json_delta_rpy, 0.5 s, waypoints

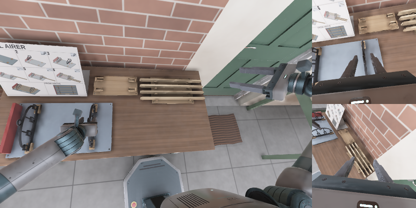R 533 -239 1310, 57 39 -72, 69 -71 15, 74. L 499 404 997, 52 -4 -86, -7 -100 0, 50. Base. Camera 279 232 1755, 34 -22 -92, -14 -97 18

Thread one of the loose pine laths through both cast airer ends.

{"right": {"position": {"x": 40.7, "y": -34.2, "z": -143.7}, "rotation": {"roll": -4.1, "pitch": 9.0, "yaw": 16.6}, "grip": 0.34}, "left": {"position": {"x": -64.3, "y": 73.8, "z": 11.9}, "rotation": {"roll": 0.3, "pitch": 1.5, "yaw": -0.1}, "grip": 0.95}, "base": {"forward": -0.1, "left": -0.1, "turn_left": 0.0}}
